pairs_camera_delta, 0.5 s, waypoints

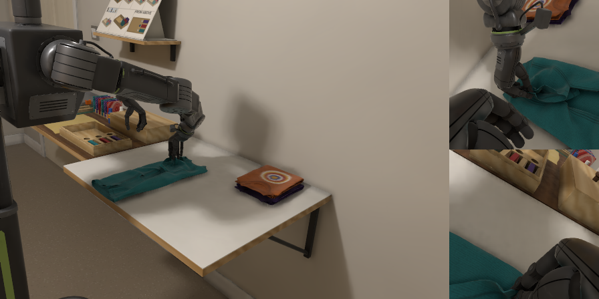R -205 30 1474, -14 97 18, -56 -23 79, 0, tips 13 38 104, 19 45 106, 3 41 106, -10 38 102, -24 40 92. L -346 -81 1410, -21 97 14, -92 -15 -37, 25, tips 13 -21 104, 18 -58 105, 3 -58 105, -10 -58 102, -23 -60 92. Base. Camera 1385, 7 -93 -35

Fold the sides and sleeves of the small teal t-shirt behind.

R: position x=-5 y=+13 z=+9 rotation rx=-0.7 ry=+0.3 rz=-0.7 thumb thumb_x=+6 thumb_y=+39 thumb_z=-28 index index_x=-4 index_y=-26 index_z=-14 middle middle_x=+1 middle_y=-13 middle_z=-8 little little_x=+0 little_y=+0 little_z=+0 | L: thumb thumb_x=+0 thumb_y=+1 thumb_z=+0 index index_x=+0 index_y=+0 index_z=+1 middle middle_x=+0 middle_y=-1 middle_z=+0 ring ring_x=-1 ring_y=+1 ring_z=+0 little little_x=+0 little_y=+0 little_z=+0 | base forward=+0 left=+0 turn_left=+0.0
